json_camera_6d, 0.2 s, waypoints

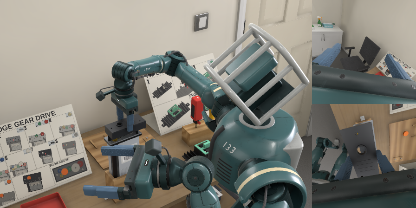R -110 70 1557, 0 86 52, -55 -43 71, 57. L -119 137 908, -97 0 23, 19 -56 80, 110. Base. Camera 1184, 0 -86 -52
{"right": {"position": [-0.110, 0.070, 1.557], "rotation": [-0.833, 0.286, -0.474, -0.554, -0.432, 0.712], "gripper": 0.057}, "left": {"position": [-0.119, 0.137, 0.908], "rotation": [-0.127, -0.827, -0.548, 0.191, -0.563, 0.804], "gripper": 0.110}, "base": [0.000, 0.000, 0.000]}

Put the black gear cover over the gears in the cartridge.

{"right": {"position": [-0.120, 0.068, 1.564], "rotation": [-0.833, 0.284, -0.475, -0.553, -0.436, 0.710], "gripper": 0.042}, "left": {"position": [-0.119, 0.137, 0.907], "rotation": [-0.126, -0.827, -0.549, 0.191, -0.563, 0.804], "gripper": 0.110}, "base": [0.000, 0.000, 0.000]}
